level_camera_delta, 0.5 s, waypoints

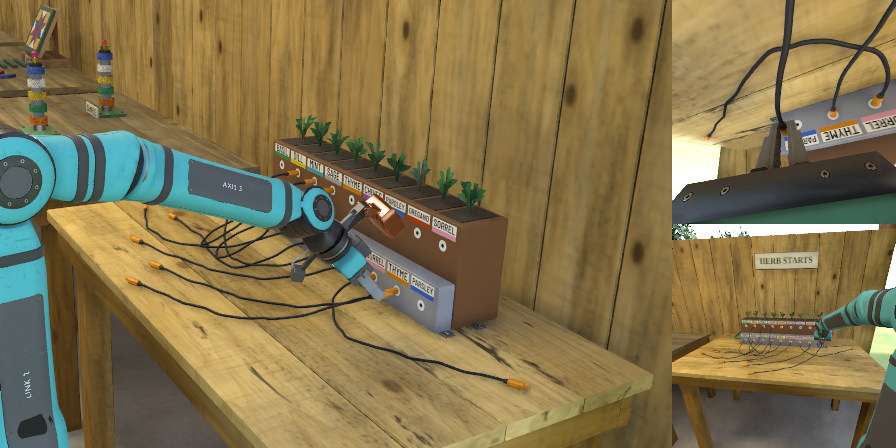R 104 636 1469, 61 75 24, -38 0 93, 11. Base. Camera 1547, 2 32 95, 100 -5 0

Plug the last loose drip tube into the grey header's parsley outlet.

R551539532500480500489 B500500500
